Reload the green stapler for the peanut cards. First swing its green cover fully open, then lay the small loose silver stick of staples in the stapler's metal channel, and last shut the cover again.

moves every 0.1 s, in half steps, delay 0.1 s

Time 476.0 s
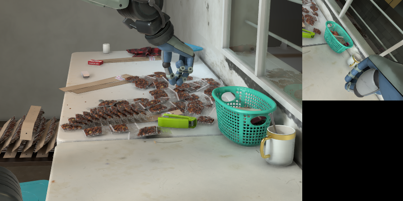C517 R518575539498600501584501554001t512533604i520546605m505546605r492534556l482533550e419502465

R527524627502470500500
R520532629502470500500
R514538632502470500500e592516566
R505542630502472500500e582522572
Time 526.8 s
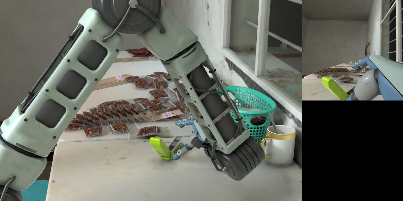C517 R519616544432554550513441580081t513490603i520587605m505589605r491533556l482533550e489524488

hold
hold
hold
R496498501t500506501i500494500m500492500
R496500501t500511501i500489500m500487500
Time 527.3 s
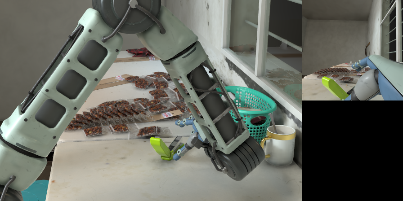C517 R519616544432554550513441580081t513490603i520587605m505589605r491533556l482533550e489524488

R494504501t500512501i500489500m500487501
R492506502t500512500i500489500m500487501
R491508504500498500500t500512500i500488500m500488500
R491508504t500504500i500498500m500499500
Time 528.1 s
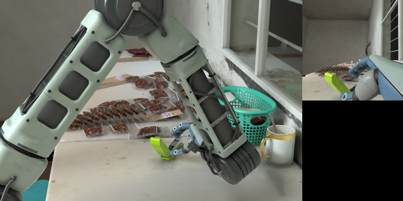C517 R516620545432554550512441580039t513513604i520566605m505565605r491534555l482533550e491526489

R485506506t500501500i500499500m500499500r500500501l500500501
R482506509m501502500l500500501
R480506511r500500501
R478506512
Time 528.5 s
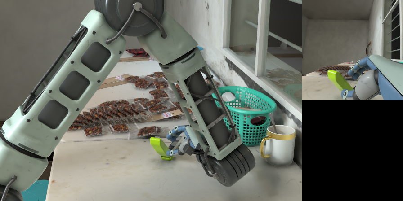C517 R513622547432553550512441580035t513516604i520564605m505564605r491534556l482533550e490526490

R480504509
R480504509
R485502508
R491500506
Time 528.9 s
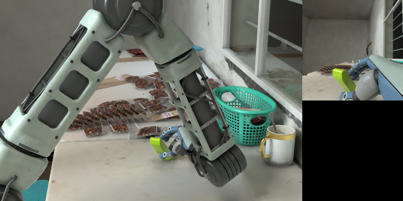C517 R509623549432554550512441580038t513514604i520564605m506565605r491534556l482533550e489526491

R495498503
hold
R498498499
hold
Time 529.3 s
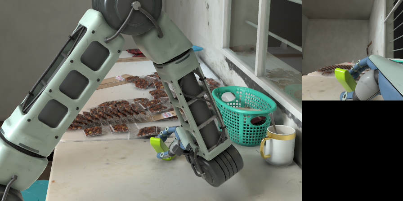C517 R508623550432554550512441580038t513514604i520564605m506565605r491534556l482533550e489525491

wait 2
Rt500506500i500495500m500495500
hold
Ri500495500m500495500
Rt500504500i500495500m500495500
Rt500504500i500495500m500495500
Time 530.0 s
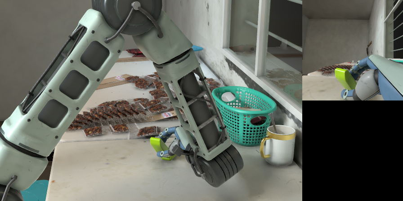C517 R508623550432554550512441580027t513520605i520559605m506559605r491534556l482533550e489525491

Rt500504500i500495500m500495500
Rt500504500i500495500m500495500
Rt500504500i500495500m500495500
Rt500505500i500495500m500495500
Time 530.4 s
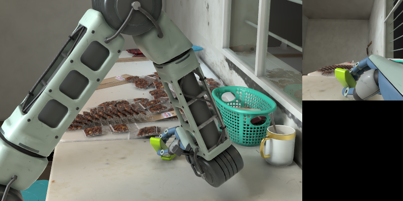C517 R508623550432554550512441580016t513524605i520553606m506553605r491534556l482533550e489525491

Rt499500500i500499500m500495500
Rm499494500
Rt500500499i500500499m499494499
Rt501510498i500495499m499496498r500500499
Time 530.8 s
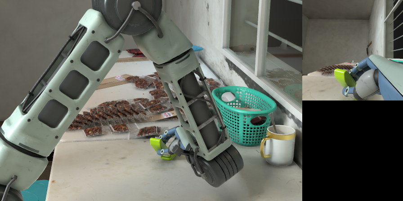C517 R508623550432554550512441580014t512524605i520551606m505549606r491534556l482533550e489525491

Rt503528490i498487496m499489494r500500498l500500498
Rt505540479i497480491m499482489r500500497
Rt506542474i496476488m499479486l501500498
Ri497475487m499477486r500500498l501501498
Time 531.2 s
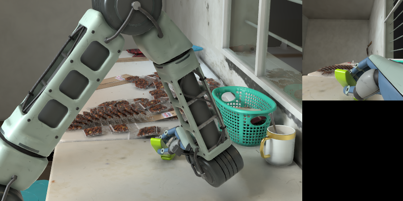C517 R508623550432553550512441580009t511528604i516549605m505549606r491534554l482533549e489525491

Rt507540475r500500498
Ri498478489m499477486r500500498l500500498
Rt505534481i497482492m498480488r500500498l500500498
Rt504530485i498485493m499483490r500500498
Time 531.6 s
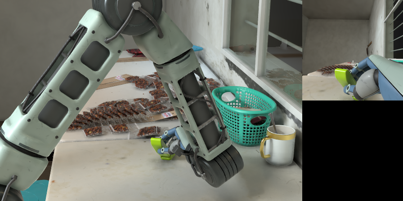C517 R508623550432553550512441580008t512528604i519548605m505549606r492534551l482534546e489525491

Ri498484493r500500498l500500498
Rr500501498
hold
Rt505535482i498483492m500481489r500501498l500501499
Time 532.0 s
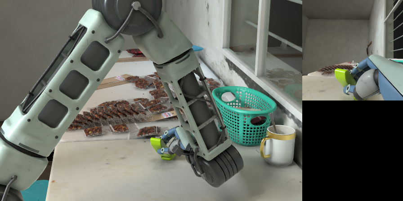C517 R508623550432553550512441580009t512527604i518548605m503549606r492534549l482534544e489525491

Rt506538478i498481491m500480488
R499496502494500501500t505537479r500501499l500501499
R499492506487500505500t502531485i496486494m498484491r500501499l500501499
R503486512476500510500
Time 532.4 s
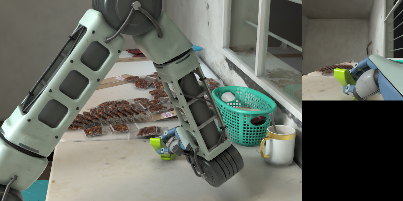C517 R508623550431554548513444582008t513527604i521548605m506548605r492535547l482535543e488525492

R508480517463500515500
R510478524453500520500e460480520
R511478528448500523500
R510482533444500524500
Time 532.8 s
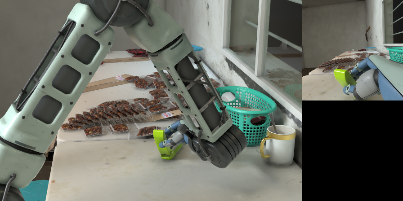C517 R510620554424557532518471594009t512527604i519548605m507549606r492536547l481535542e480521495

R512486532444500522500
R513490534446500522500
R515494535446500524500
R515498535444500524500
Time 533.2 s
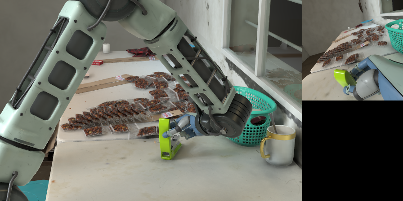C517 R513617560414551509519515597009t512527604i519548605m507549605r492536547l481535542e478522502

R513502534446500524500
R510508533446500524500t505535482i498483492m497481489e512534559
R512512532444500524500t505534483i498484493m497482490e516542564
R512518530444500524500t505535482i500483492m497481489e522550563
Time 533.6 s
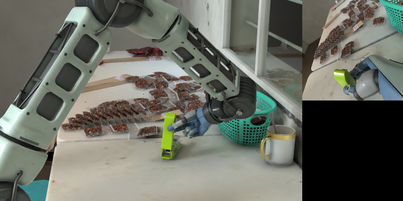C517 R516617567407535491513556582009t512527604i515548605m505548605r492536547l481535542e481529514

R511520528446502524500t504533483m499482490e525554560
R500512525452502508500i498484493m498483490
R482500519466502478500t503532485m498484491
R468490514475500457500t503533483m499483490
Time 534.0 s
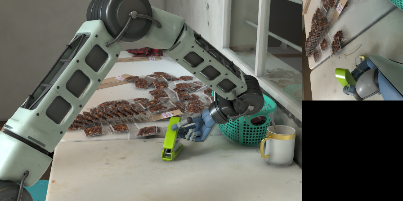C517 R517621573404522482508583556009t513527604i521548605m506548605r492536547l481535542e479534523

R466490513479500450500t504537480m496481489
R466496513479500448500t505541475i492486493m496479487
R466500513479500448500t505536481i493490495m498483490
R466504513479498450500t504535482
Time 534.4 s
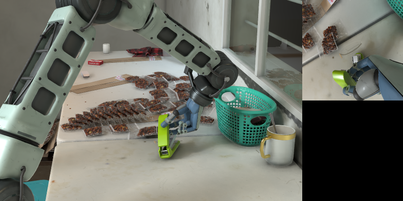C517 R510620576418551476539582542008t512526605i524545604m506547605r492536547l481535542e461525523

R466506513477498450500t506538479i494486494m498482489
R468508512477500450500t507540476i497481490m499480487e411484514
R468506512479500448500t506541474i495480489m499479486
R470500512479498448500i494481490
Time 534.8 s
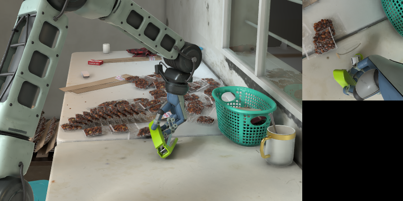C517 R505623578441573466567568529008t512527604i521547605m506548606r492536547l481535542e443521525

R475492508480498451500t507541474
R479488507482500461500
R485488506487500472500
R492492502494500483500
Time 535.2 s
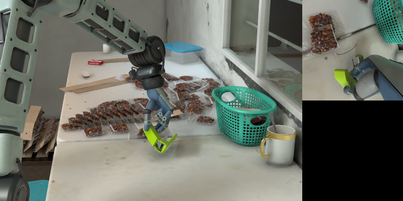C517 R501622580467583454586546522008t512527604i519548605m505548606r492536547l481535542e428521528

R496496499
R498496499500500498500
hold
hold
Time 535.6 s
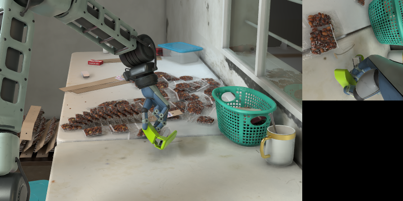C517 R500622580471584453588542521008t512527604i519548605m505548606r492536547l481535542e427521528

hold
hold
R499498496
hold
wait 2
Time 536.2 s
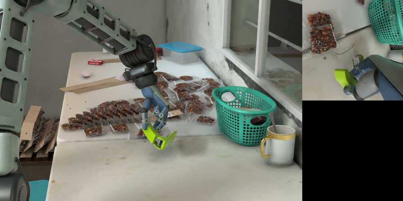C517 R500622579471584453588542521008t512527604i519548605m505548606r492536547l481535542e427521528

R502490501500496500500
R506482507500490500500
R511470518500480500500
R514462525500470500500
R519466528500462500500
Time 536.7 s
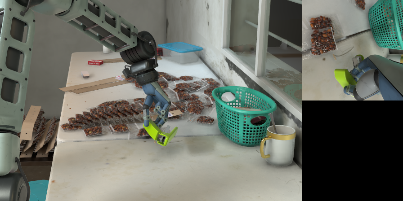C517 R502618582476583450585543531008t512527604i519548605m505548606r492536547l481535542e429520526

R517478529500456500500
R515488527500454500500
R514492525500456500500
R514496525500456500500
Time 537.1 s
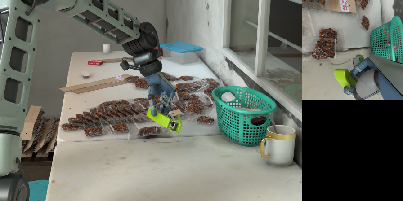C517 R507614588493583445571543556008t512527604i519548605m505548606r492536547l481535542e432519525

R514498525502454500500e516500496
R514500525502452501500t507540475i497479489
R514500525500450502500
R516500525500450500500
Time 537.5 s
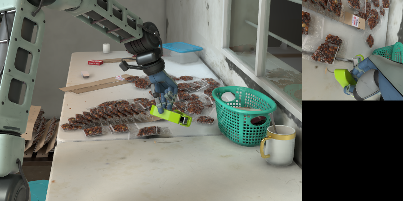C517 R511614594512583446547543577008t512527604i519548605m505548606r492536547l481535542e437519524

R516500525502450500500
R516500525502450500500
R516500523500450500500
R516500523500454502500
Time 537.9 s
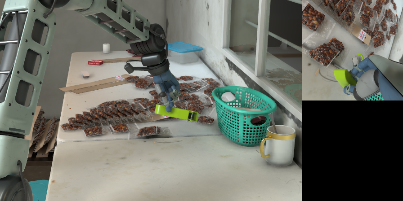C517 R515615600531583454515543589008t512527604i520548605m505548606r492536547l481535542e445519522

R516502523500458502500
R516508523500462500500
R516514525502468500500
R518520524502480500500
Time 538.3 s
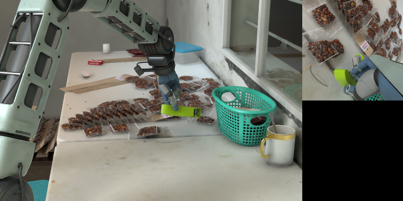C517 R520617606543583465487544589008t512527604i520548605m505548606r492536547l481535542e453521522

R518526522500492500500
R512522516500498500500
R507512511
R501504504
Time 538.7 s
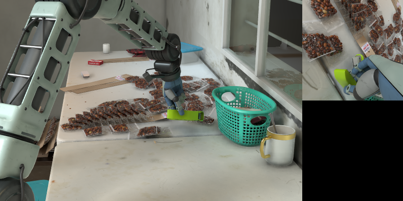C517 R523622610545584468481543588008t512527604i520548605m505548606r492536547l481535542e457525526

hold
hold
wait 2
R498496500
hold
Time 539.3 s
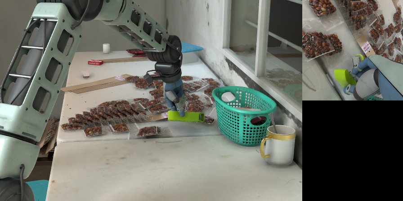C517 R523622611545584468481543588008t512527604i520548605m505548606r492536547l481535542e457525526

hold
hold
R498498499504500499500
R498502499508500500500
R499508496514500499500
